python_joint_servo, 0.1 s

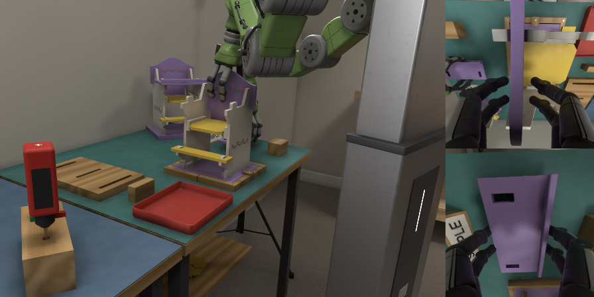R joints 5 8 31 44 155 105 -54, 526 -198 816, -5 15 -99, -96 -28 0, 83, tips 18 -52 147, 18 48 146, -18 48 146, -18 -51 146. L joints -34 -29 63 84 116 142 81, 401 24 1005, 18 4 -98, -27 96 -1, 36, tips 18 26 147, 18 -27 146, -18 -26 146, -18 25 147. Torso joints 824. Base. Camera -410 803 1179, 69 -67 -29, -69 -73 5
right.servo_j([0.083, 0.142, 0.544, 0.766, 2.713, 1.826, -0.951])
right.gripper.move(0.083)
right.move_thumb(0.018, -0.052, 0.147)
right.move_index(0.018, 0.048, 0.146)
right.move_middle(-0.018, 0.048, 0.146)
right.move_ring(-0.018, -0.051, 0.146)
left.servo_j([-0.594, -0.506, 1.093, 1.466, 2.028, 2.475, 1.414])
left.gripper.move(0.036)
left.move_thumb(0.018, 0.026, 0.147)
left.move_index(0.018, -0.027, 0.146)
left.move_middle(-0.018, -0.026, 0.146)
left.move_ring(-0.018, 0.025, 0.147)
torso.move(0.824)
base.move(0.000, 0.000, 0.000)

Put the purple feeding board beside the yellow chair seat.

right.servo_j([0.083, 0.115, 0.587, 0.790, 2.688, 1.879, -0.970])
right.gripper.move(0.068)
right.move_thumb(0.018, -0.040, 0.147)
right.move_index(0.018, 0.031, 0.145)
right.move_middle(-0.018, 0.031, 0.145)
right.move_ring(-0.018, -0.032, 0.146)
left.servo_j([-0.589, -0.516, 1.145, 1.445, 1.994, 2.517, 1.373])
left.move_middle(-0.018, -0.027, 0.146)
left.move_ring(-0.018, 0.026, 0.147)
